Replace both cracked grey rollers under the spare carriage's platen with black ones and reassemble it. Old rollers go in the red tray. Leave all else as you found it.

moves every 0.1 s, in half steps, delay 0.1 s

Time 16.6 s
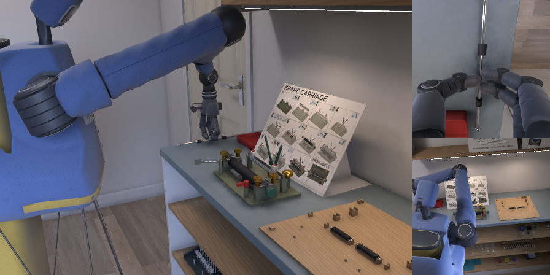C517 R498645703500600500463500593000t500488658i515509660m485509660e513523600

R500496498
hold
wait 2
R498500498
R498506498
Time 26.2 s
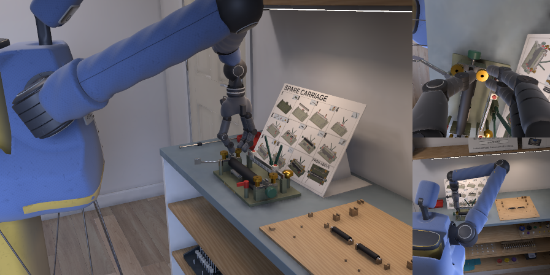C517 R521625622500600500586500550018t500479676i515519678m485519678e517506517

Rt500506497i500496498m500496498
Rt500510496i500493497m500493497
Rm500493498
Rt500509497
Rt500509497i500493498
hold
Rm500494498
hold
R498498502500494500500t500510497
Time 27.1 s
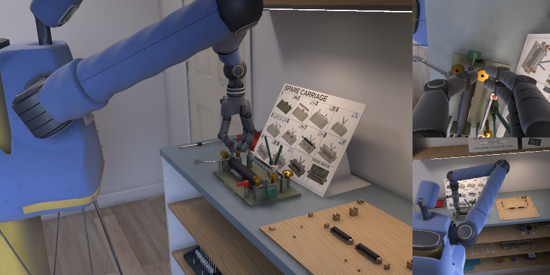C517 R521625622500600500586500550012t500482676i515516677m485516677e517506517

R498498500500460498500
R498498500500424498500e492484503
R500498500500404498500
R500498500498400500500e493482505
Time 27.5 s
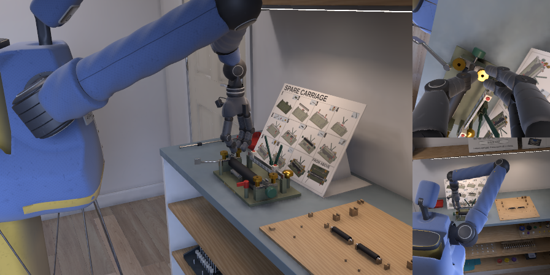C517 R522625621501600500556500583011t500482676i515516677m485515677e516503518

R500500502498402500500t500506498i500496499m500497500
R500500502500402500500t500502499i500498500m500499500e491482505
R500500502500402500500
R500500502500402498500e491482505
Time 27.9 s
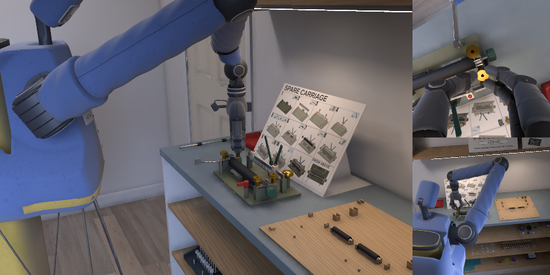C517 R522625621500600500488500599013t500481676i515517678m485516677e514499519

R500500502500400498500m500499500
R501498504500402500500t500504499e491482507
R501500504500402500500i500497499
R499500504500402498500t500505499e491480509
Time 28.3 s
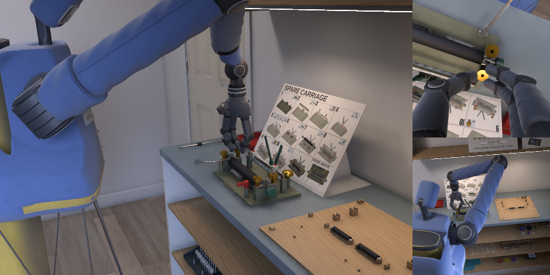C517 R523625621500600500426500568013t500482676i515517678m485516677e512495521

R499500504500400498500t500506498i500495498m500498499
R499500504500398498500e490480512
R499500504500396500500m500497499
R497500505500396500500e488478514
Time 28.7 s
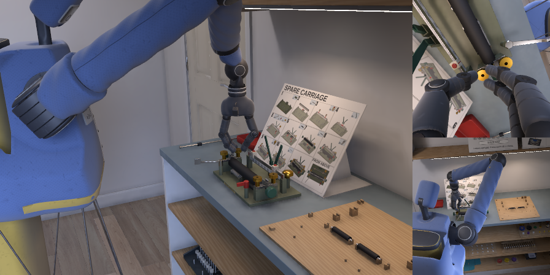C517 R523625622500600500400500501012t500482676i515517678m485516677e509490524

R497500505500398498500
R497500505500396498500e486476516
R497500505500398498500
R495500505500398500500e486480514
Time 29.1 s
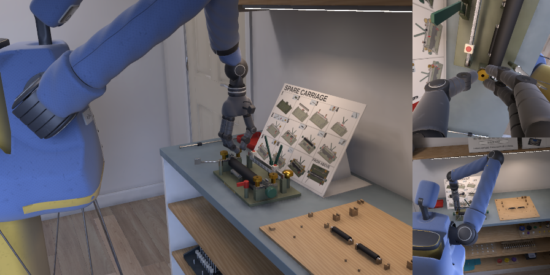C517 R523625622500600500420500440012t500482676i515517678m485516677e507486526

R494500503500398500500
R494500503500396500500e486478516
R494500503500396498500
R494500503500396498500e484478516
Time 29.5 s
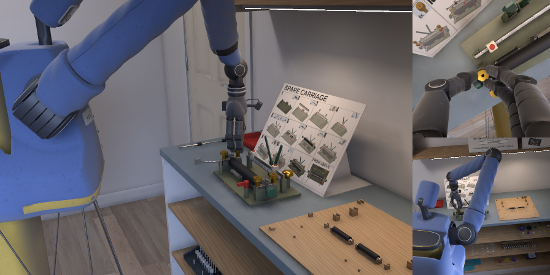C517 R522625623500600500481500402012t500483676i515517678m485516677e504481530

R494500503500396500500
R494500501500396500500e484480514
R496500501500396500500
R496500501500396500500e482478517
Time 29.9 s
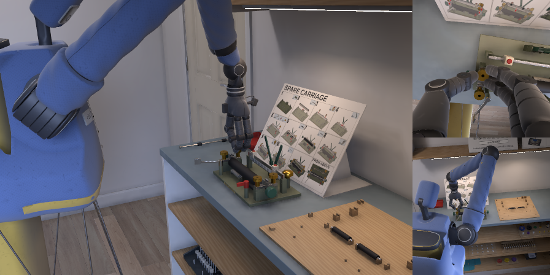C517 R522625622500600499561499421012t500483676i515517678m485516677e499474535

R496500501500398500500
R496500501502396500500t500502500i500498500m500499500e483478519
R496500501502398500500t500499500i500501500m500501500
R496500501500412500500t500498500i500502500m500502500
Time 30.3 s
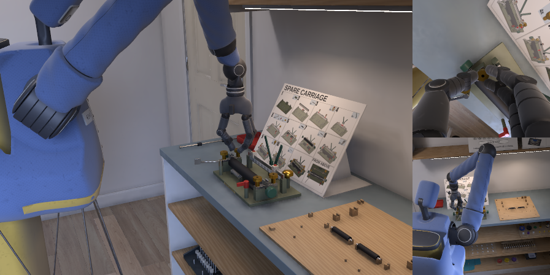C517 R521625622500600500598500482013t500482676i515518678m485517677e494469538

R496500503500448500500t500497500i500503500m500503500
Rt500496500i500504500m500504500
hold
Ri500502500m500504501
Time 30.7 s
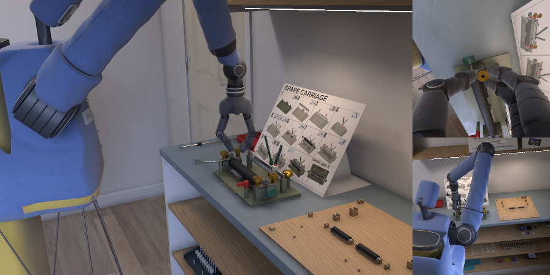C517 R521625622500600500600500505020t500478676i515522678m485520677e493468540

R496498503500516500500e518520485
R498496502500554500500m500502500e535542465
R500496502500588500500
R500494502500602500500m500499500
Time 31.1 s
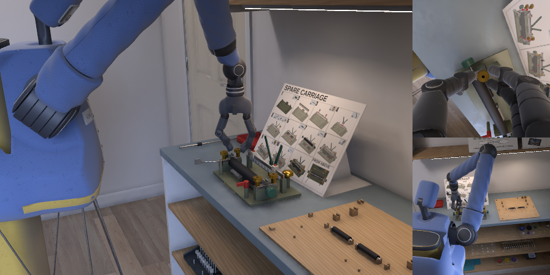C517 R521625622500600500598500480022t500477676i515522678m485522678e496471536

R499494504498602500500t500499500m500499500
R499494504498602500500m500500501e520526485
R499498504500604500500t500498500i500501500m500501500
R500498502500602500500e520526483
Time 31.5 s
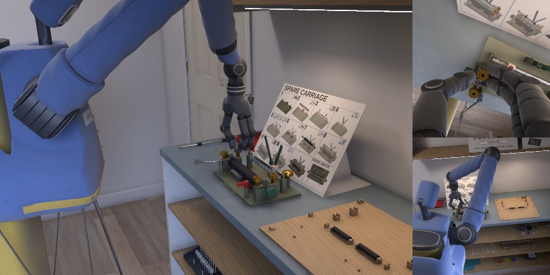C517 R522624622500600500559500419023t500477676i515522678m485522678e501477531

R500498500500602500500
R500498502500604500500e520528487
R500500502500604500500
R500498502500602500500e518528487
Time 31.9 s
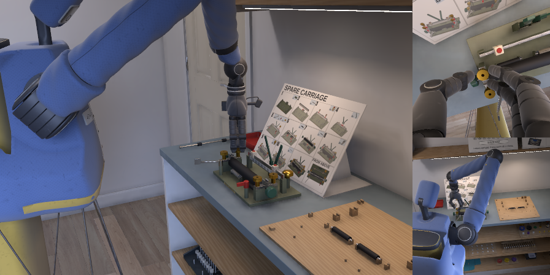C517 R522624622500600500479500402025t500475676i515523678m485523678e506484527

R500498500500602500500
R500498500500600500500e516526488
R500500500500602500500
R500498500500602500500e514526488
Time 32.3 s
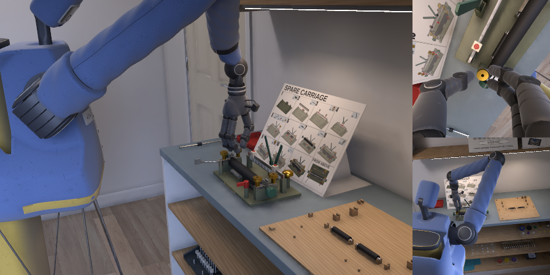C517 R523624622500600500425500434025t500475676i515523678m485523678e508488525

R500498498500604502500
R498498498500604502500e514526488
R498498498498602500500
R496498501500602500500
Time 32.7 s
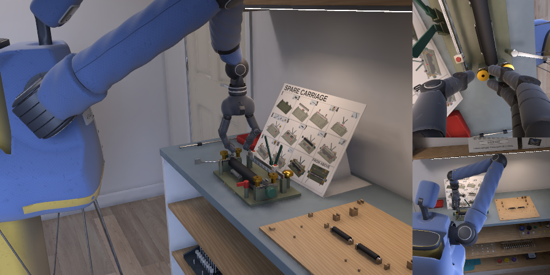C517 R523624622500600500400500503025t500475676i515523678m485523678e511493522

R496500501500602500500e514528488
R498498498500604500500
R496498499500600500500e511524490
R496498501500594502500e505512493
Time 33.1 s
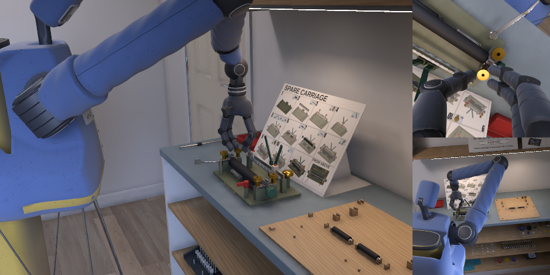C517 R523625621501600500434500575025t500475676i515523678m485523678e514499519

R496498501500592502500e500502500
R496496503500594500500
R494498501500596500500e509520493
R496500501500596500500
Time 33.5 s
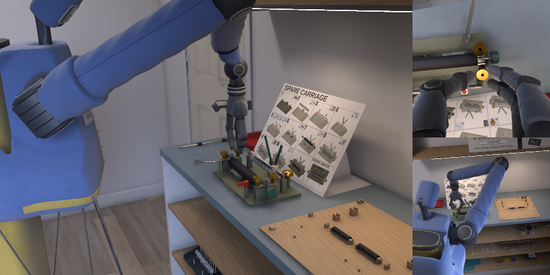C517 R522624621500600500496500600025t500475676i515523678m485523678e515500518

R494502503500598500500
R494502503500598502500t500503500i500496500m500497500e511526494
R496500503500600502500t500504500m500496500
R496500503500600500500t500504500i500496500m500496500
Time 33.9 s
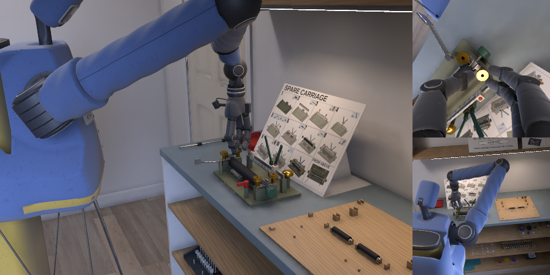C517 R522625621500600500562500578021t500478676i515521678m485521678e517505517

R496502503500576500500t500504500i500496500m500496500e510520497
R496500503500538500500t500501500i500499500m500499500
Rt500504499i500497499m500498499
Rt500507497i500495498m500496498
